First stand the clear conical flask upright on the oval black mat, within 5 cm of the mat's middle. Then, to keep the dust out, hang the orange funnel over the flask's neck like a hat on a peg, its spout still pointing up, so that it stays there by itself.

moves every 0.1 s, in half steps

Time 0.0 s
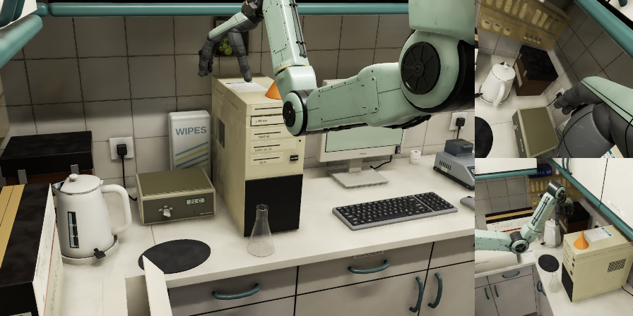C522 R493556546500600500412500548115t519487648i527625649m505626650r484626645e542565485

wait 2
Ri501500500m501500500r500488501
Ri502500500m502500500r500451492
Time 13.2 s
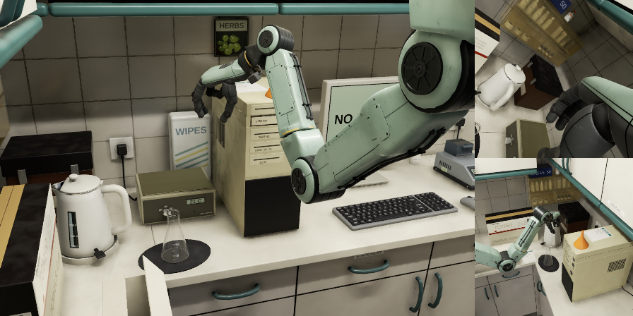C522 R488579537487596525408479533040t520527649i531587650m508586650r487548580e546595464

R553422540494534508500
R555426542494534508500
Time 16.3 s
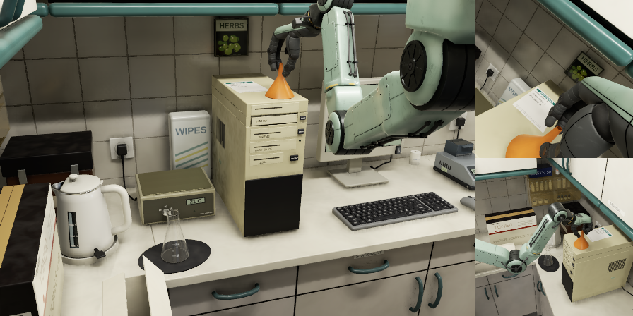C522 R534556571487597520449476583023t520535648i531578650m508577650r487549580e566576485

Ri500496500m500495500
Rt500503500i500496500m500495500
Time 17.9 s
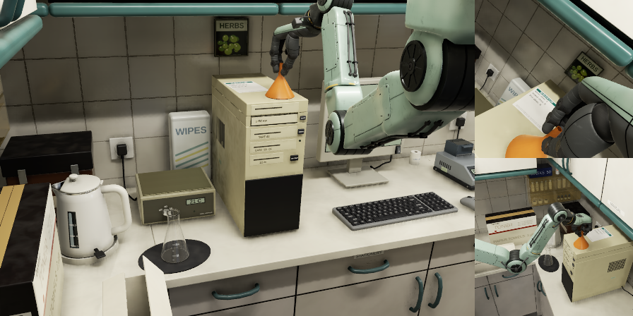C522 R534556571487597520449476583005t520542649i531565650m508568649r487549575e566576485

Rr500500497
Rt501507498r500500497
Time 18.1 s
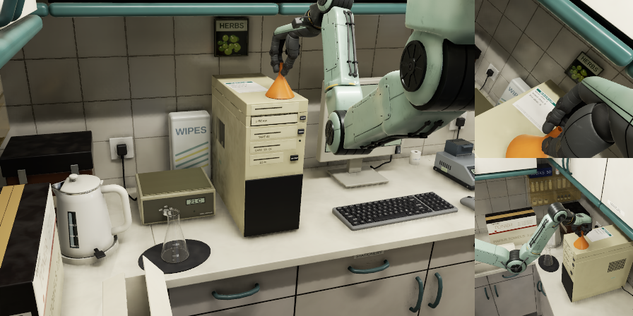C522 R534556571487597520449476583005t519542648i530565649m508567649r487549573e566576485

Rr500501497
R498498500
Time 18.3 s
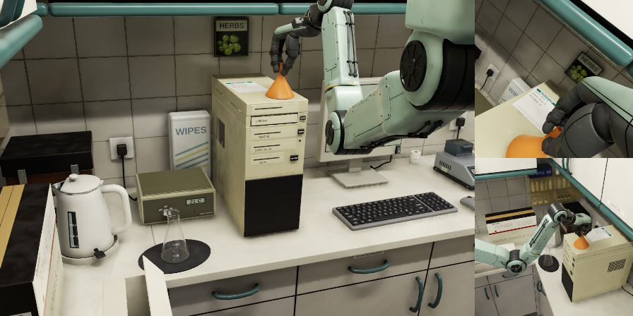C522 R534556571487597520449476583005t520542648i530565649m508567649r487549571e566576485

R498488498r500501497
R494478496
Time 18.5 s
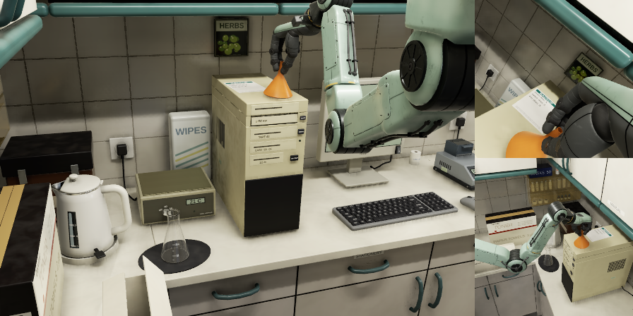C522 R534555571487597520449476583004t520542648i530565649m508567649r487550570e566575485

R477472485
R457474473t500507498r500501498
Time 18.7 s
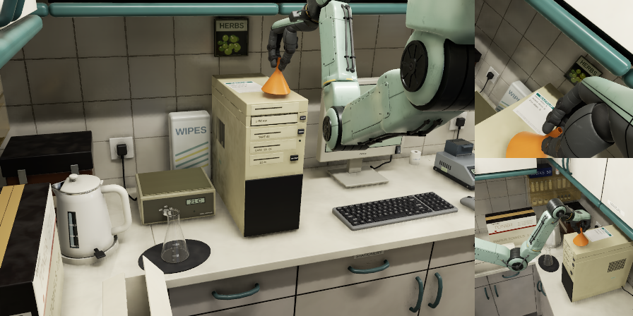C522 R531552569487597520449476583004t520542648i530565649m508567649r487550569e564574486

R437476460
R422480450
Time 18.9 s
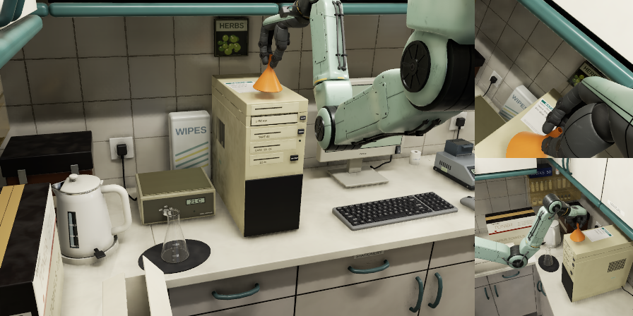C522 R523549564487597521449476583004t520542648i530565649m508567649r487551567e560574485

R414486447
R412490445t500509497m500495498r500501500
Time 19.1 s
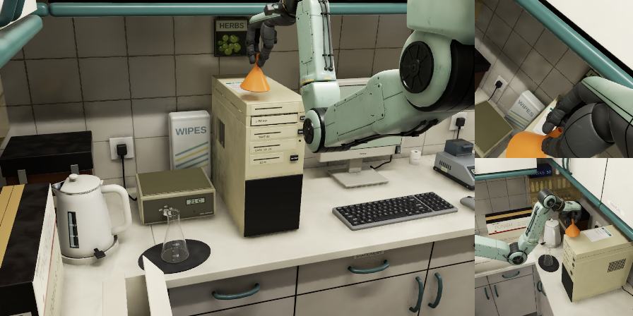C522 R514548558487597521449476583004t520542648i530565649m508567649r487551567e553574484

R410494445t500511497i499496499
R412502445
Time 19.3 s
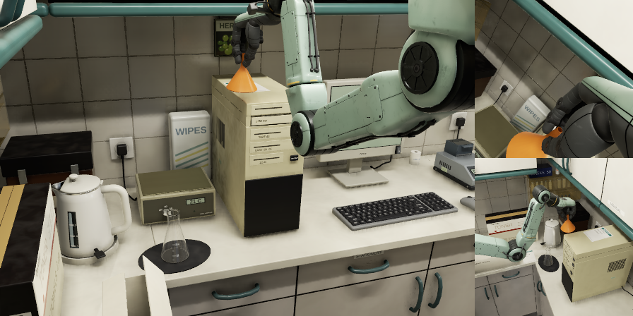C522 R504547552487597521449476583004t520543648i530565649m508567649r487552567e546575481

R414518445i499495499m500494498
R416532447i499495498
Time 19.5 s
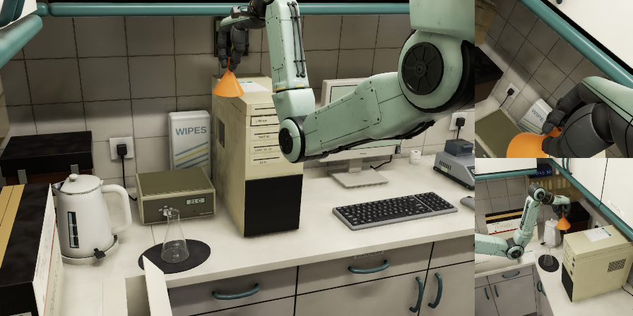C522 R495550546487597521449476583004t520543649i530565650m508567649r487552567e539577477

R422548454
R431566460
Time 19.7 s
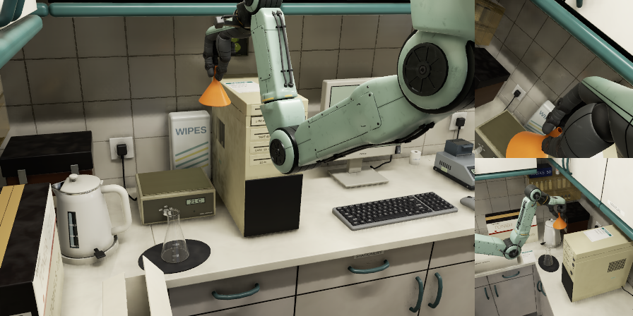C522 R486556541487597520449476583004t520543649i530565649m508567649r487552567e534581472

R445580466
R453588471t499507497i500498499m500496498
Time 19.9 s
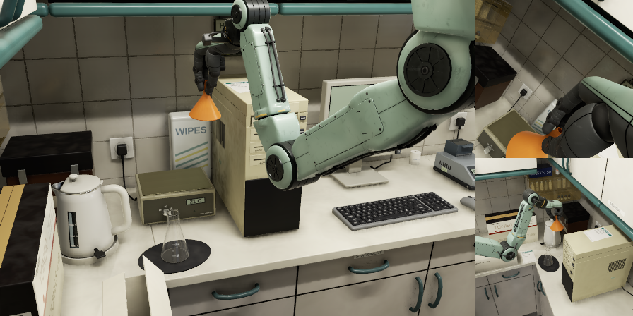C522 R480565537487597520449476583004t520543649i530565649m508567649r487552567e532587465

R459592475
R461594475
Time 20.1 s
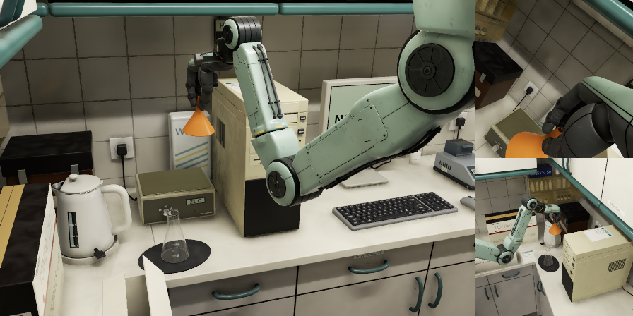C522 R476576535487597520449476583004t519542648i531565649m508567649r487552567e532594459

R461594475t500508498
R461594475
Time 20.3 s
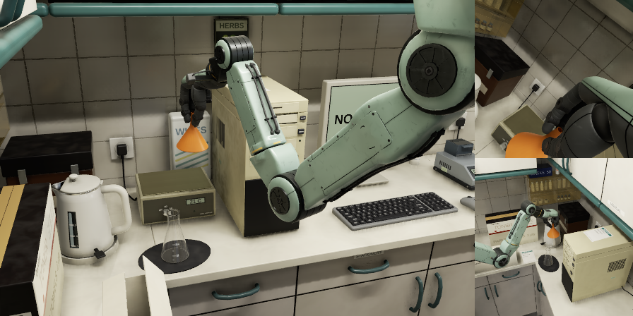C522 R472586532487597520449476583004t519542648i531565649m508567649r487552567e533599453

R461594475
R463592475
